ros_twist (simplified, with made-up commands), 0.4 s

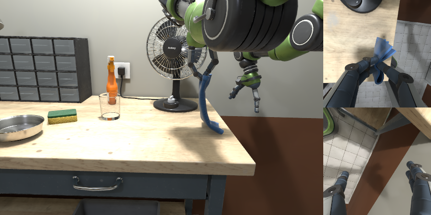R 492 -504 921, 19 -11 -98, 95 -22 21, 126, tips 0 -75 146, 12 74 147, -12 74 147. L 470 -110 1089, -3 -13 -99, -72 -69 11, 0, tips 0 8 145, 12 -5 147, -12 -5 147. Camera 83 448 1180, 68 -67 -29, -69 -72 2

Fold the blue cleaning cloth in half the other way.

right_twist: {linear: {x: 0.000, y: 0.000, z: 0.000}, angular: {x: 0.00, y: 0.00, z: 0.00}}
right_gripper: {position: 0.126}
right_thumb: {thumb_x: 0.000, thumb_y: 0.000, thumb_z: 0.000}
right_index: {index_x: 0.000, index_y: 0.000, index_z: 0.000}
right_middle: {middle_x: 0.000, middle_y: 0.000, middle_z: 0.000}
left_twist: {linear: {x: 0.014, y: 0.013, z: 0.013}, angular: {x: -0.15, y: -0.01, z: -0.02}}
left_gripper: {position: 0.000}
left_thumb: {thumb_x: 0.000, thumb_y: 0.000, thumb_z: 0.000}
left_index: {index_x: 0.000, index_y: 0.000, index_z: 0.000}
left_middle: {middle_x: 0.000, middle_y: 0.000, middle_z: 0.000}
